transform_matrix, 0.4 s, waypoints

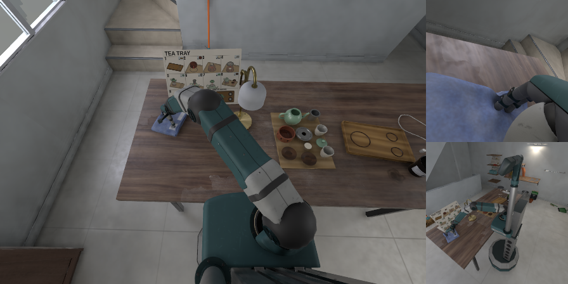R 631 420 25, -2 -2 -100, 81 58 -3, 95, tips 17 -8 123, 21 97 126, 4 106 125. Base. Head 0 60. Camera 6 172 848, 50 0 -87, 0 -100 0
matrix: -0.580 0.815 -0.020 0.631 0.815 0.579 -0.018 0.420 -0.003 -0.027 -1.000 0.025; gripper: 0.095; thumb: 0.017 -0.008 0.123; index: 0.021 0.097 0.126; middle: 0.004 0.106 0.125
base: 0.000 0.000 0.000
head: 0.002 1.047

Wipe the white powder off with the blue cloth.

matrix: -0.646 0.763 -0.029 0.627 0.763 0.646 -0.027 0.500 -0.002 -0.040 -0.999 0.021; gripper: 0.094; thumb: 0.017 -0.008 0.122; index: 0.021 0.096 0.127; middle: 0.005 0.107 0.125
